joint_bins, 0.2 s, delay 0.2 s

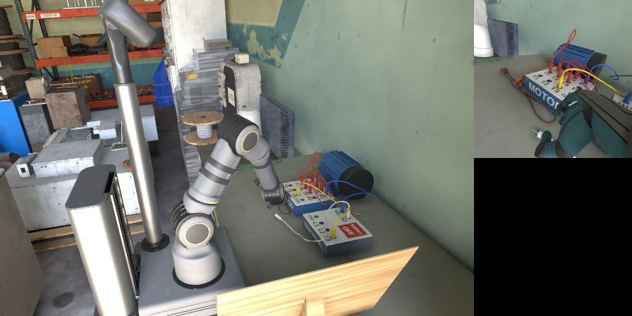R joints -6 27 24 128 138 20 -119, 394 295 68, -19 52 -83, 94 34 -1, 19, tips 14 18 90, 14 61 91, 5 37 63. Torso joints 586. Base. Camera 35 -742 764, 19 89 -41, 97 -23 -6

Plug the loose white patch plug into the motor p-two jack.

126 132 126 127 130 131 126 60 128 128 128 128 128 128 128 128 128 128 128 128 128
